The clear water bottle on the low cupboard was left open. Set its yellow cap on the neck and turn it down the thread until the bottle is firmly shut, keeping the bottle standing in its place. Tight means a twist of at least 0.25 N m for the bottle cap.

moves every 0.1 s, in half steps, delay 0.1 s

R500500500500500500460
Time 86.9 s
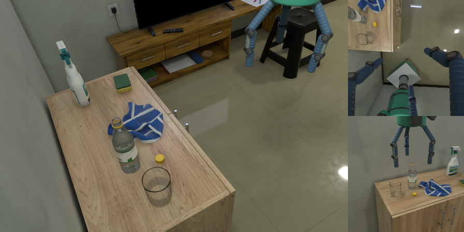C544 R550591381499600502525498597128e612466279

R486504502500480500460
R465512505500450500460
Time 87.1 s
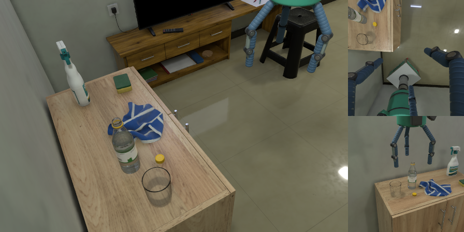C544 R550591381499600502524498597128e612466279

R443522510501424497500
R427532513501406497500
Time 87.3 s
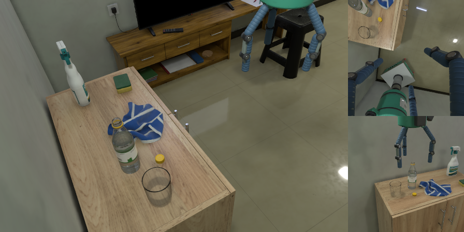C544 R545593382499600502500498600126e610467280

R416538513502396499460
R416540513502394499465
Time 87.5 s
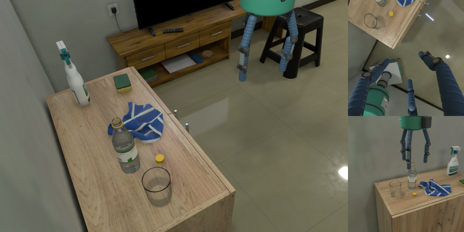C544 R537597383500600502463498593088e605470285

R420542512502394499500
R420546512500394500500
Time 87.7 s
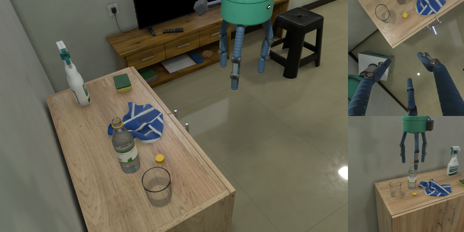C544 R528601384500600502430499571088e599474289

R422548511500394500500
R423550510501394502500
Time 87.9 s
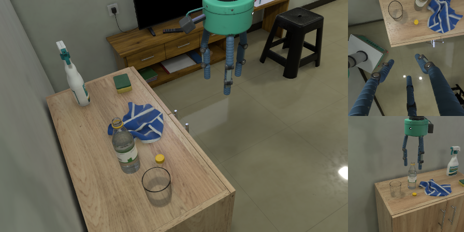C544 R519607386500600501407500538062e593478293

R427554508501394502500
R429558508502394499500
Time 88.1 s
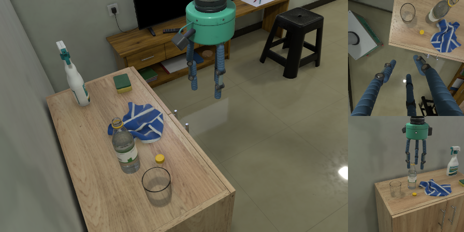C544 R511612387500600501400500499061e587482297

R431562507502394499500
R433564506500394500500
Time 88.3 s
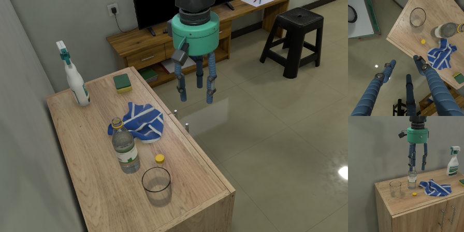C544 R503618387500600501409501459061e581487300

R437568506501394502500
R439572505501394502500
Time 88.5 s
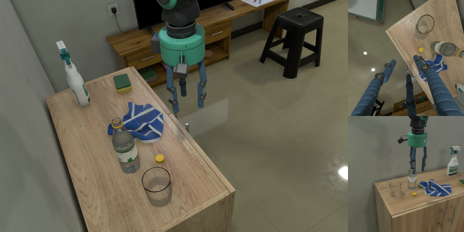C544 R496626388500600501432501427061e575493303

R444572503500394500500
R447576504500394500500
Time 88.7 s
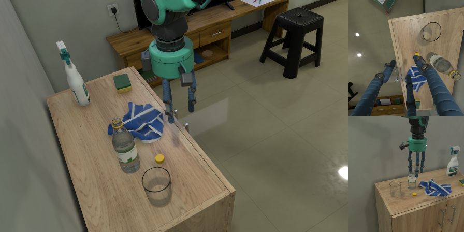C544 R489633388500600501465501406061e570498306

R451578502501394502500
R453578499501394502500
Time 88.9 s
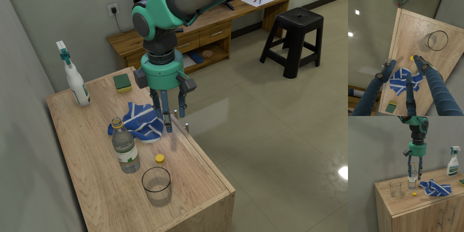C544 R484642389501600500505500400061e564505309

R458582499501394502500
R464586498501392502500
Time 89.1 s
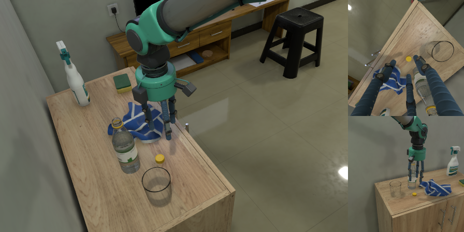C544 R479651389500600500544500410061e560511311

R471576498501402502500
R477562497501416502500
